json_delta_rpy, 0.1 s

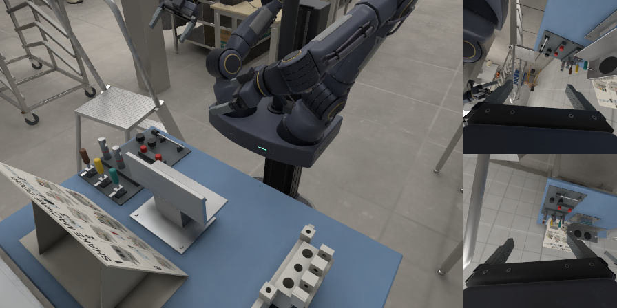R 198 -337 312, 80 0 -60, -18 95 -25, 110. L 371 48 281, 5 -84 -54, 97 18 -19, 110. Base. Camera 941 491 710, -60 -45 -66, -60 80 0

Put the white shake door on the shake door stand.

{"right": {"position": {"x": 10.7, "y": 2.0, "z": -10.2}, "rotation": {"roll": -4.3, "pitch": 2.9, "yaw": 3.9}, "grip": 0.65}, "left": {"position": {"x": 9.2, "y": 15.0, "z": -4.5}, "rotation": {"roll": 3.2, "pitch": -4.5, "yaw": -2.9}, "grip": 0.86}}
